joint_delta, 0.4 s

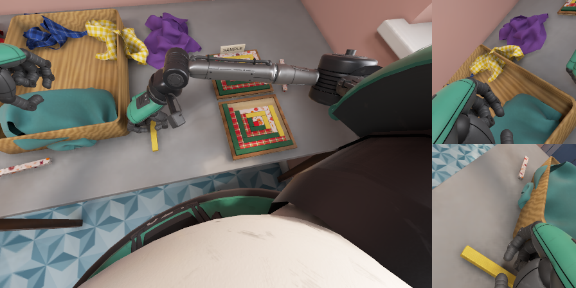R joints 51 40 -68 112 63 -58 -13, 393 -2 19, -1 -2 -100, 25 97 -2, 9, tips 18 30 107, 18 64 108, 7 44 74, -10 40 66, -21 40 59. L joints 73 66 -67 124 68 -62 25, 467 153 174, 0 -1 -100, -83 56 -1, 9, tips 18 -29 107, 18 -64 108, 7 -43 74, -10 -41 66, -21 -39 60. Torso joints 245. Base. Head -27 61. Camera 109 -30 492, 32 -23 -92, -46 -89 6

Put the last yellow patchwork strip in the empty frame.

R490498494492486516495499t500500500i500500500m499500499r500500499l500500499 L500500500500500500500501i500500500m500500500r500500499l500500500
